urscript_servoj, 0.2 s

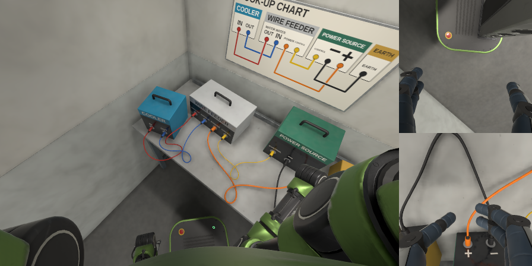R joints 53 -21 126 -38 -90 -104, 200 -484 1033, 9 -7 -99, 67 75 0, 30, tips 0 -24 145, 12 24 147, -12 24 147. L joints 8 -36 80 -6 -85 -6, 30 224 746, -1 0 -100, -100 0 1, 126, tips 0 75 145, 12 -74 147, -12 -74 147. Torso joints 823. Base. Head -7 57. Camera 99 -9 1815, 54 -6 -84, -12 -99 0
servoj([0.9214, -0.3600, 2.2022, -0.6569, -1.5744, -1.8141]) # right
rq_move(193) # right
set_thumb([0.000, -0.024, 0.145]) # right
set_index([0.012, 0.024, 0.147]) # right
set_middle([-0.012, 0.024, 0.147]) # right
servoj([0.1478, -0.6248, 1.4031, -0.0967, -1.4857, -0.1063]) # left
rq_move(0) # left
set_thumb([0.000, 0.075, 0.145]) # left
set_index([0.012, -0.074, 0.147]) # left
set_middle([-0.012, -0.074, 0.147]) # left
set_torso([0.823])
set_base([0.000, 0.000, 0.0000])
set_head([-0.1187, 1.0006])

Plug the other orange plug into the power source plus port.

servoj([0.9219, -0.3578, 2.1995, -0.6570, -1.5740, -1.8149]) # right
rq_move(194) # right
servoj([0.1460, -0.6249, 1.4031, -0.0956, -1.4859, -0.1050]) # left
